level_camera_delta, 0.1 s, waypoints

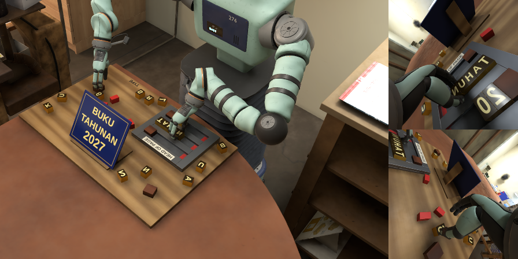R -244 933 1133, 0 100 -1, -18 -1 -98, 42, tips 13 12 105, 17 67 106, 4 67 105. L 32 984 958, 1 100 -2, 65 1 76, 30, tips 12 -18 104, 17 -60 105, 3 -60 105. Base. Camera 1771, 6 71 70, 100 -9 0

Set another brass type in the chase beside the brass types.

R500500500500500500501t500500500i500500500m500500500 L500492500500500500502t500501500i500497500m500498500 B500501500
